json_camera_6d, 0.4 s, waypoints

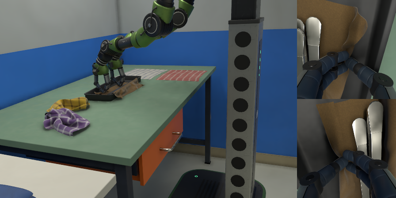R -169 -92 1686, 23 95 20, 89 -12 -45, 0, tips 0 -6 146, 12 3 148, -12 5 147. L -245 -48 1559, 8 96 28, -94 -1 33, 0, tips 0 7 146, 12 -5 147, -12 -4 147. Base. Camera 1204, -5 -96 -28
{"right": {"position": [-0.169, -0.092, 1.686], "rotation": [0.403, -0.281, 0.871, 0.887, -0.117, -0.448], "gripper": 0.000, "thumb": [0.000, -0.006, 0.146], "index": [0.012, 0.003, 0.148], "middle": [-0.012, 0.005, 0.147]}, "left": {"position": [-0.245, -0.048, 1.559], "rotation": [-0.325, 0.289, -0.901, -0.942, -0.014, 0.335], "gripper": 0.000, "thumb": [0.000, 0.007, 0.146], "index": [0.012, -0.005, 0.147], "middle": [-0.012, -0.004, 0.147]}, "base": [0.000, 0.000, 0.000]}

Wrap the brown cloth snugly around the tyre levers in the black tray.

{"right": {"position": [-0.169, -0.092, 1.685], "rotation": [0.401, -0.281, 0.872, 0.886, -0.121, -0.447], "gripper": 0.000, "thumb": [0.000, 0.011, 0.137], "index": [0.012, -0.011, 0.141], "middle": [-0.012, -0.009, 0.140]}, "left": {"position": [-0.245, -0.048, 1.559], "rotation": [-0.324, 0.288, -0.901, -0.942, -0.006, 0.337], "gripper": 0.000, "thumb": [0.000, -0.012, 0.137], "index": [0.012, 0.009, 0.141], "middle": [-0.012, 0.010, 0.141]}, "base": [0.000, 0.000, 0.001]}
